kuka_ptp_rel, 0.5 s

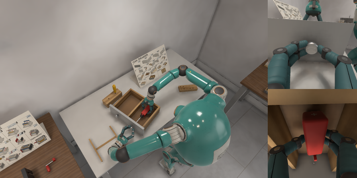R joints 103 24 -88 90 -86 58 70, 404 134 68, -7 30 -95, -96 -27 -1, 34, tips 0 -22 142, 12 30 148, -12 30 148. L joints 48 87 -93 84 26 81 116, 346 343 67, 26 -97 -2, -97 -26 1, 20, tips 0 19 144, 12 -18 145, -12 -18 145. Torso joints 450. Base. Camera -144 668 1403, 48 -36 -80, -61 -79 -2

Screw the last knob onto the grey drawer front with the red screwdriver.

R: PTP_REL {A1 0.06, A2 -0.28, A3 0.06, A4 -0.34, A5 0.08, A6 0.07, A7 -0.07}
R: GRIP(19.7)
L: GRIP(5.2)
